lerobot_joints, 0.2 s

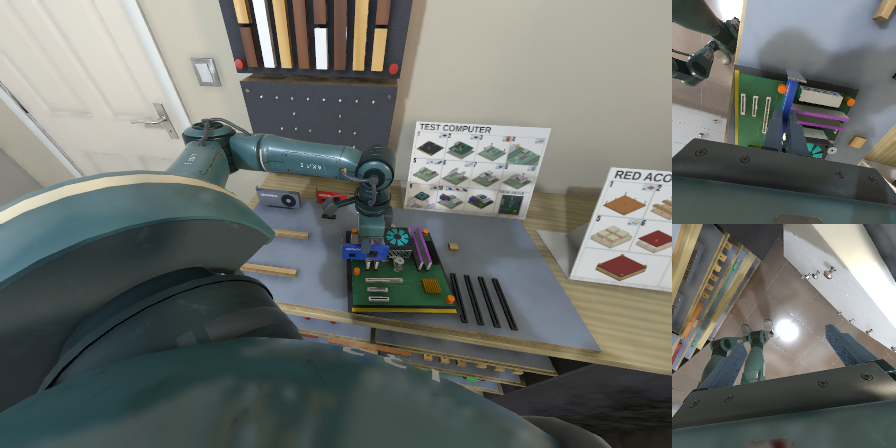R joints 99 83 -94 118 -86 94 -145, 362 -380 216, 0 0 -100, 0 -100 0, 110. L joints 74 65 -81 123 -99 90 11, 373 257 140, 0 1 -100, 73 68 1, 7. Torso joints 436. Base. Head 46 44. Camera 86 59 548, 50 51 -70, 72 -69 0
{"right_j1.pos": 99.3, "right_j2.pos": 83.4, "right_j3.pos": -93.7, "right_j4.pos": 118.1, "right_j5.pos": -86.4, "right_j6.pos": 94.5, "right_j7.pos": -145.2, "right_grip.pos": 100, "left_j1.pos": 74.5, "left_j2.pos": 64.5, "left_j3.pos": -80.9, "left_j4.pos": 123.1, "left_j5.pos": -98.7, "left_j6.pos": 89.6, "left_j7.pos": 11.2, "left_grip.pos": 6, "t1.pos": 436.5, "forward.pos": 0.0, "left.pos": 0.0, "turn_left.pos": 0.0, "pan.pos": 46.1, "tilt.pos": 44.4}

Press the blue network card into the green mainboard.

{"right_j1.pos": 99.4, "right_j2.pos": 83.4, "right_j3.pos": -93.7, "right_j4.pos": 118.1, "right_j5.pos": -86.4, "right_j6.pos": 94.4, "right_j7.pos": -145.3, "right_grip.pos": 100, "left_j1.pos": 72.5, "left_j2.pos": 58.4, "left_j3.pos": -82.0, "left_j4.pos": 126.3, "left_j5.pos": -101.3, "left_j6.pos": 89.8, "left_j7.pos": 21.9, "left_grip.pos": 0, "t1.pos": 436.5, "forward.pos": 0.2, "left.pos": -0.2, "turn_left.pos": 0.0, "pan.pos": 46.0, "tilt.pos": 44.4}
